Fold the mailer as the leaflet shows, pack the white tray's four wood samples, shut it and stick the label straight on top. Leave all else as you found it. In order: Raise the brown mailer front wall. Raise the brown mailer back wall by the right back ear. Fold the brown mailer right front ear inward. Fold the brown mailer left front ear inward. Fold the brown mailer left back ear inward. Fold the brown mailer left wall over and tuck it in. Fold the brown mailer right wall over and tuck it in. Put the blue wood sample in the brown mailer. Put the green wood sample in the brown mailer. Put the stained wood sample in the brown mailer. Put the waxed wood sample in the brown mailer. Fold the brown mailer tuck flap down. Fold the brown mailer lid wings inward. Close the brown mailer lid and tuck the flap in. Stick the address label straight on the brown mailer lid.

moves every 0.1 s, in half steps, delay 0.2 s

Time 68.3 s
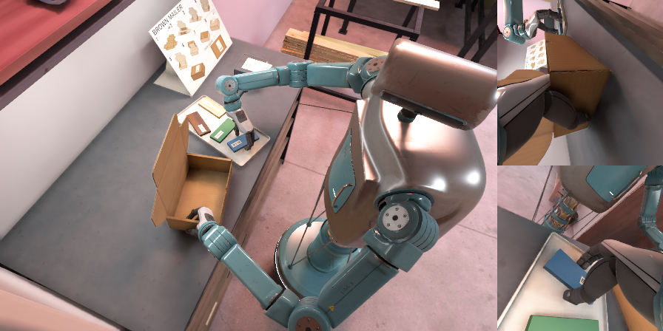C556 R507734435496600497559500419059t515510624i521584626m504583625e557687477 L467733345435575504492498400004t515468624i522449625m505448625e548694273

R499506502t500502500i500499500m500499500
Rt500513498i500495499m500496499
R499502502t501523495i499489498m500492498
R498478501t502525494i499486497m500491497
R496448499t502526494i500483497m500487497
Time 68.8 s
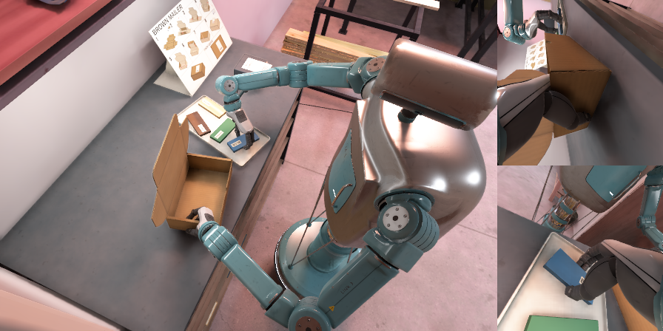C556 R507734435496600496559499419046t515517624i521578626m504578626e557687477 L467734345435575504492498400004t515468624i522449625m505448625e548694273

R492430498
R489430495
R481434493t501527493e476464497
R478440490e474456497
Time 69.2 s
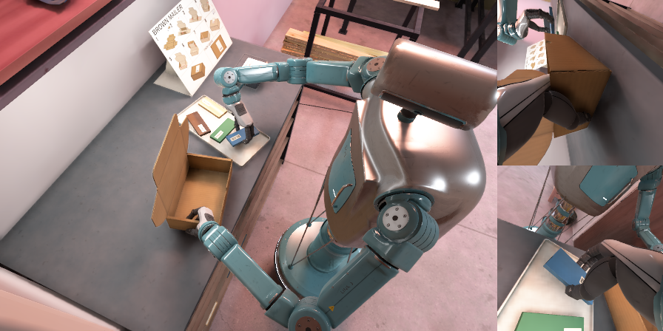C556 R506723435496600497559500419044t516518624i521577625m504577625e556684478 L467733345435575504492498400004t515468624i522449625m505448625e548694273

R485464494e482468497
R494488498
hold
hold
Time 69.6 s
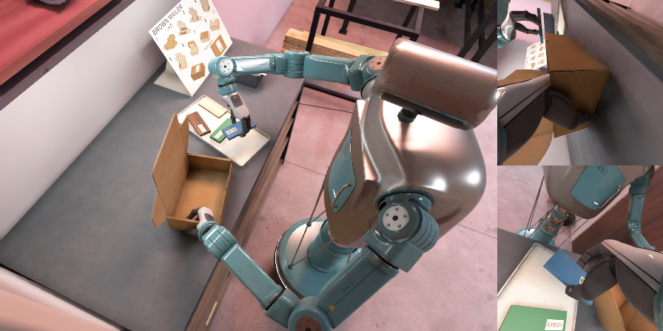C556 R503713433496600497559500419044t515518624i521577625m504577626e551676477 L467733345435575504492498400004t515468624i522449625m505448625e548694273

R482492491500516500500
R465484484500532500500
R461482476500540500500
R464484473500540500500
R468486466499538502500
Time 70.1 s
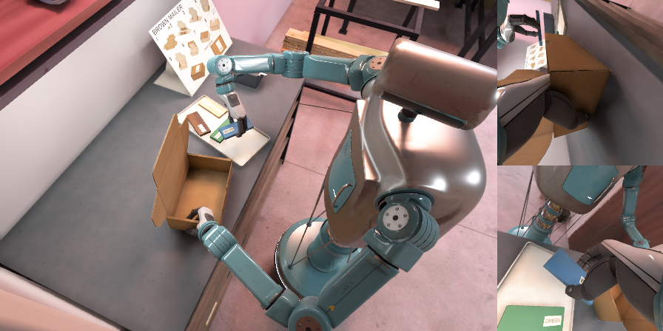C556 R499712432496600497549500413044t515518624i521577625m504577626e550676476 L467734345435576504492498400004t515468624i522449625m505448625e548694273

R472486461499538502500
R476490460500538500500
R479492458500540500500
R480494455500540500500
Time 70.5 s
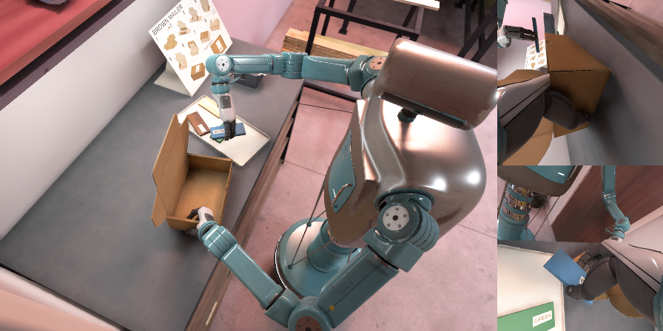C556 R492708425495600499522500402044t515518624i521577625m504577626e549676474 L467734345435576504492498400004t515468624i522449625m505448625e548694273

R482494453499538502500
R484494454499538502500
R484496456500538500500
R484496454500538500500e493498490
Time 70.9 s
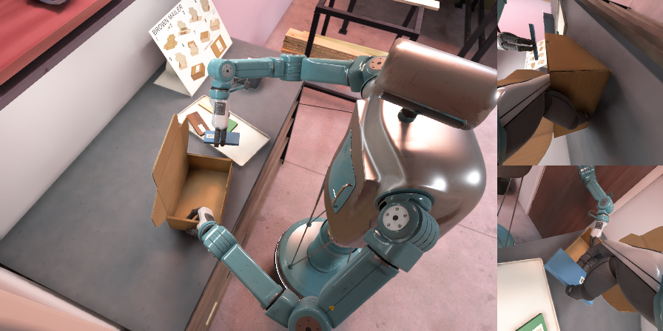C556 R488707415495600501493500400044t515518624i521577625m504577626e548677472 L467734345435576504492498400004t515468624i522449625m505448625e548694273

R485498452498538499500
R484498454498538501500
R484500454500540500500
R487500452500540500500 Lt504473489m500505497
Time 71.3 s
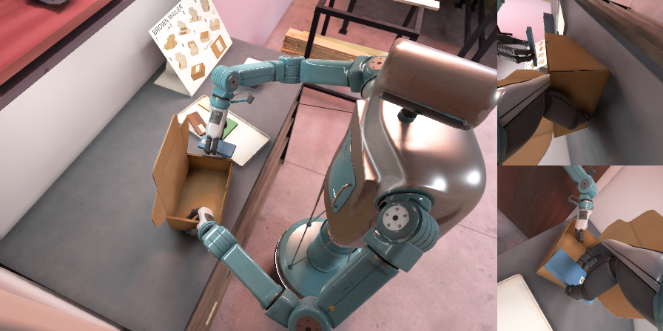C556 R484706405495600502465500406044t515518624i521577625m504577626e546677470 L467734345435576504492498400004t515468624i522449625m505448625e548694273

R487502452500538500500
R486504454499538502500
R487506452499538502500
R487508452500538500500
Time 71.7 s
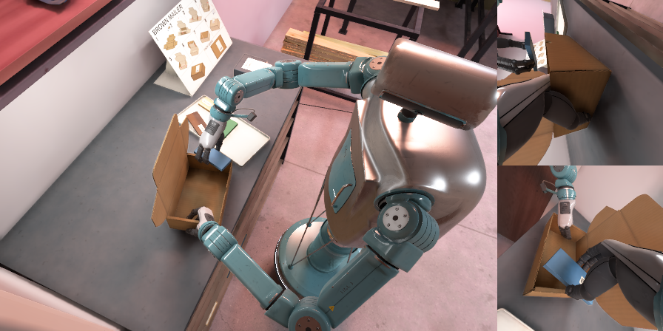C556 R481706395496600503440500420044t515518624i521577625m504577626e543678464 L467733345435576504492498400004t515467624i522449625m504448624e548694273

R486512454500540500500
R487516457500540500500
R489522459500538500500
R489530466499538502500
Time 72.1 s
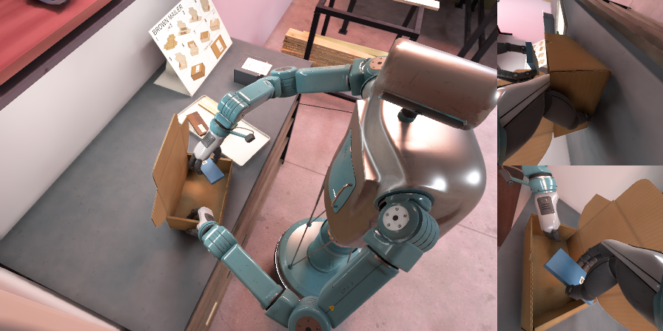C556 R478708385497600504420500441044t515518624i521577625m504577626e540679454 L467734345435576504492498400004t515467624i522449625m504448624e548694273

R491538473499538502500
R493542479500538500500
R496544486500540500500
R498548491500540500500
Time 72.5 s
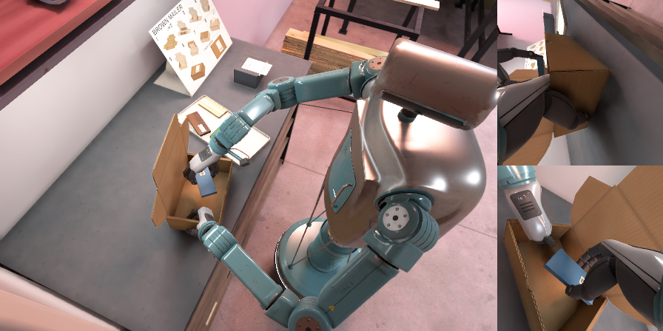C556 R476714378498600505406500466044t515518624i521577625m504577626e539682444 L467734345435576504492498400004t515467624i522449625m504448624e548694273

R499550496500538500500
R499550498500538500500e505514468
R501548498500536500500e501504473
R500540500500524500500e498496485
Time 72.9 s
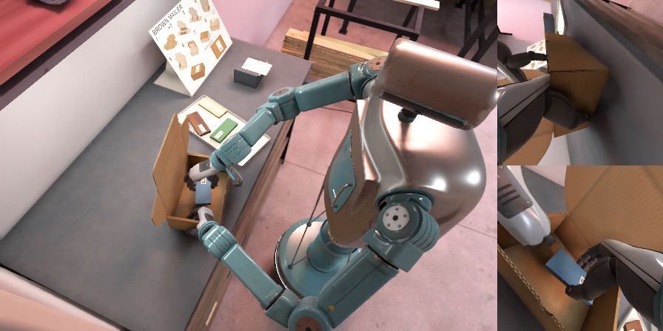C556 R476724376500600505400500494044t515518624i521577625m504577626e541686435 L467734345435576504492498400004t515467624i522449625m504448624e548694273

R499534502499512502500t500520496i499488498m501491498e495492494
R500522500t500507499i500496499m500497499e496492501
R500510500500500500500t500499500i500501500m500501500e496492501
R500504500t500499500
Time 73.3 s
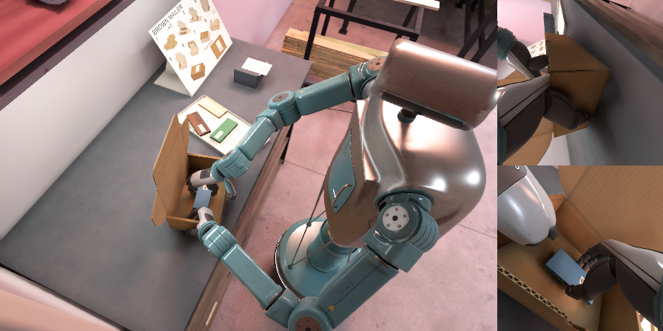C556 R476734375501600505401500513044t515518624i521577625m504577626e540686432 L467733345435576504492498400004t515467624i522449625m504448624e548694273

Rt500499500i500502500m500502500
Rt500498500i500503500m500502500 Li497518491
Rt500494500i500507500m500506500
Rt501491500i500509500m500506500
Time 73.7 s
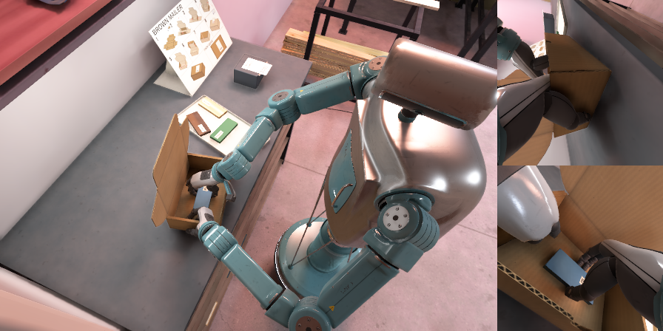C556 R476734375500600505401500513048t515516624i521579625m504579626e540685432 L467734345435576504492498400004t515467624i522449625m504448624e548694273

R501484502500502500500t501491500i500509500m500503500
R502446509500508500500t501493500i500507500
R503416520500512500500t500499500i500499500
R508412536501514498500t499502500i500496500
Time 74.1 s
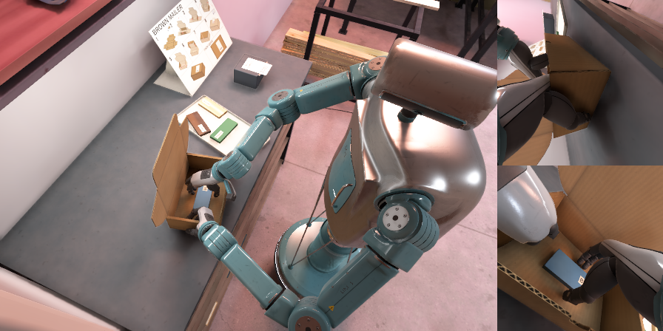C556 R476732376500600505401500515064t516507624i521588625m504585626e540685432 L467734345435576503492498400004t515467624i520449625m504448624e548694273

R512424553501514498500e490472543
R515442571500514500500t500502500e495480559
R517460584502514501500i500499500e505490570
R517474592502514499500t500501500
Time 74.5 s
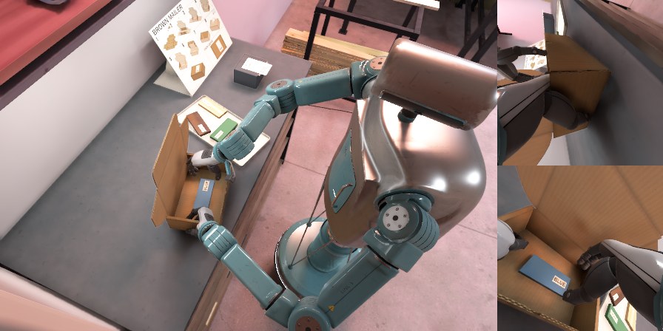C556 R478715385501600504403500525062t515508624i521585625m504584626e537679438 L467734345435576504492498400004t515467624i520449625m504448624e548694273

R518484595501512498500
R518492597501512498500
R518498597500514500500
R518504597500514500500
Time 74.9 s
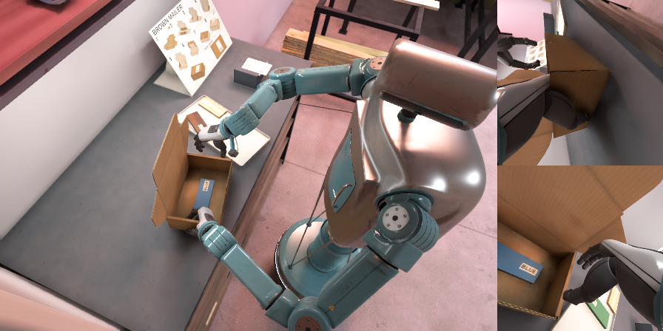C556 R481709405501600505406500534061t515509624i521585625m504584626e540678454 L467734345435576504492498400004t515467624i520449625m504448624e548694273

R518510597501514498500e536500569
R516516596501514498500e539498565
R515520594500514500500e543502560
R513530591500514500500e547506555
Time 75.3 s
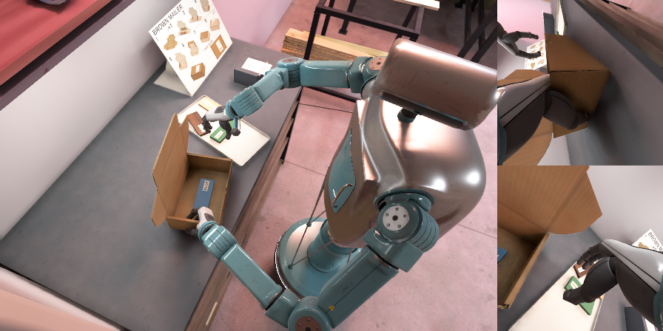C556 R485710425502600504410500544061t515509624i521585625m504584626e547680469 L467734345435576504492498400004t515467624i520449625m504448624e548694273

R512544582500514500500e544510544 Lt503473489i499517492m500505498
R509562563500514500500e537518529
R505560541502510501500
R501534519502506501500
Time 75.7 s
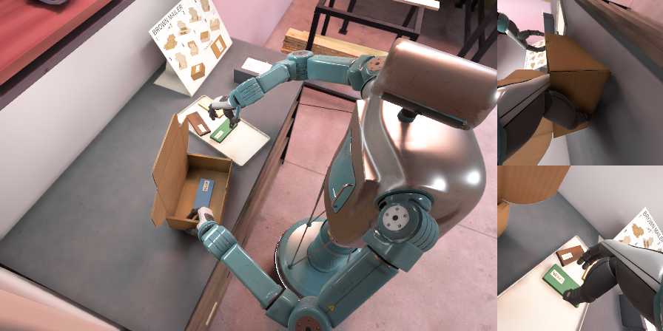C556 R488718444502600504415500553061t515509624i521585625m504584626e557681481 L467734345435576504492498400004t515467624i521449625m504448625e548694273

hold
hold
hold
R502522501500502500500
R501542502500506500500
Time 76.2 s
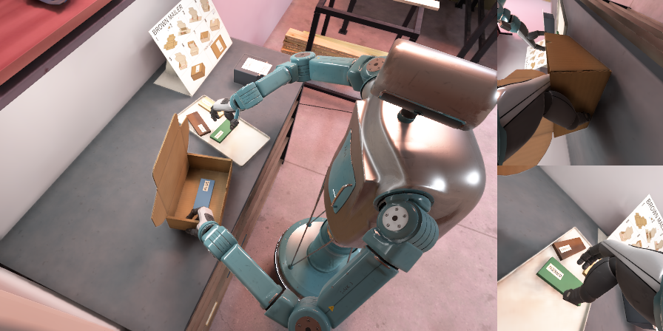C556 R488725448503600505417500556061t515509624i521585625m504584626e560683483 L467734345435576504493498400004t515467624i522449625m504448625e548694273

R501548502 Li497518491
R499540502500502500500
R500524500
Rt500503500i500497500m500497500
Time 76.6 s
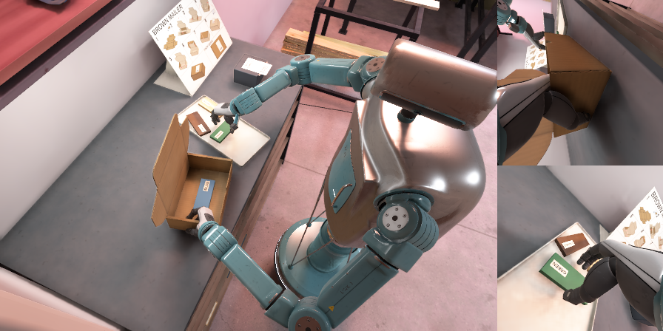C556 R488731448503600505419500558061t515509624i521585625m504584626e561686482 L467734345435576504492498400004t515467624i522449625m504448625e548694273

R501502498t500508500i500491500m500491500
R500504500t500512500i500488500m500488500
Rt500511500i500490500m500494500
Rt500499500i500495500m500499500
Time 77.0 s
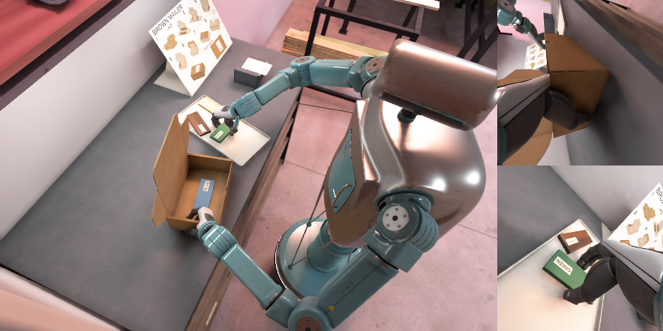C556 R488734448503600504419500559055t515511624i521582625m504581626e562687481 L467734345435576504492498400004t514467624i520449625m504448625e548694273

R502506501t501505500i500498500m500497499
R502502501t501515498i500492499m501493498
R501478498t502526495i499486497m501491497
R499448496t502527494i499484496m500490497
R498430493t502528494i499482496m500488497e484470504 Li499517492
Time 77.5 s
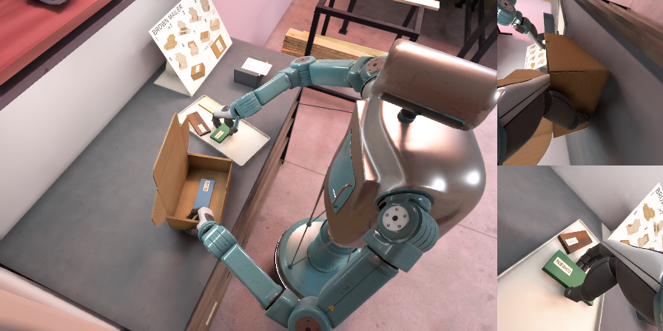C556 R488734448502600504419499559046t515514625i521575626m504576626e562687482 L467734345435576504492498400004t514467624i520449625m504448625e548694273

R499430487
R499432481
R499440475t501528493
R499464483
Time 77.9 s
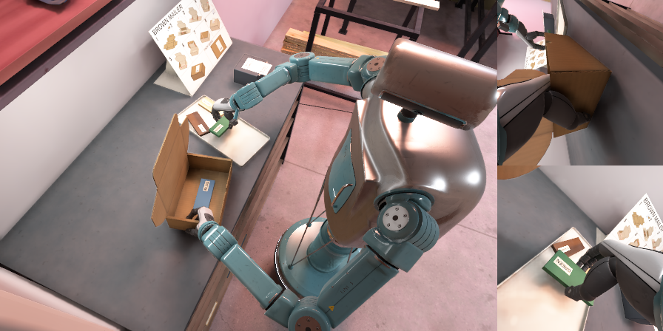C556 R488722447502600504419499559044t515515625i521574625m504575625e559682482 L467734345435576504492498400004t515467624i522449625m504448625e548694273

R498488493
L500502500
hold
R500496494
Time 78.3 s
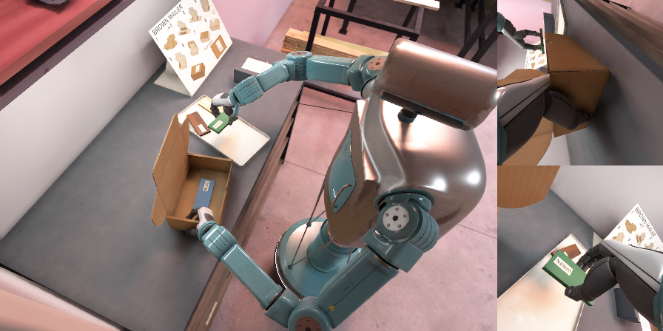C556 R488713443503600504419500558044t515515624i521574625m504575625e555680480 L467734345435576504493498400004t515467624i523449625m504448625e548694273

R497486462500494500500 Li497518491m501506497
R494474426500486500500
R491472408500484500500
R488478405500484500500e456488444
